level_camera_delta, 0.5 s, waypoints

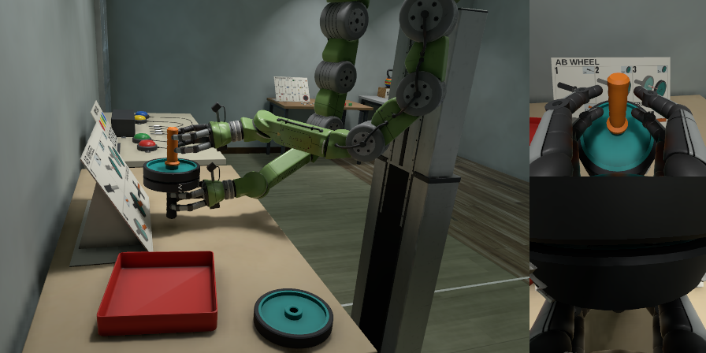R -239 453 1128, -95 12 -28, -28 0 96, 23, tips 19 -19 146, 18 20 146, -18 20 146, -18 -19 146. L -226 281 1132, -96 19 -20, -21 1 98, 43, tips 18 30 146, 18 -29 146, -18 -29 146, -18 29 146. Base. Camera 536, 2 31 95, 100 -7 0

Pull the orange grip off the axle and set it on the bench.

R501499500500500500485t500531483i500455471m500456472r500543474 L491501498500500500499t500499500i500500500m500500500r500500500 B500500500
